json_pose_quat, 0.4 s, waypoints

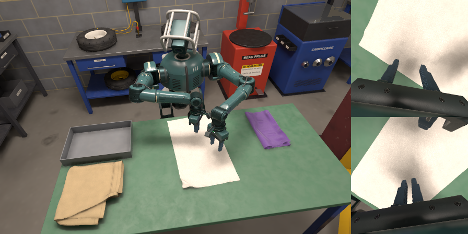R 436 -12 912, 9 3 -100, 82 -57 6, 11. L 571 59 908, 11 -3 -99, -92 -37 -9, 52. Base. Camera 1261 -254 1823, -72 11 -69, 19 98 -5
{"right": {"position": [0.436, -0.012, 0.912], "rotation": [0.009, 0.885, 0.463, 0.045], "gripper": 0.011}, "left": {"position": [0.571, 0.059, 0.908], "rotation": [0.019, -0.826, 0.560, -0.053], "gripper": 0.052}, "base": [0.000, 0.000, 0.000]}

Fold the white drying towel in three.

{"right": {"position": [0.489, -0.040, 0.914], "rotation": [0.017, 0.919, 0.389, 0.059], "gripper": 0.016}, "left": {"position": [0.598, 0.071, 0.908], "rotation": [0.025, -0.897, 0.435, -0.076], "gripper": 0.048}}
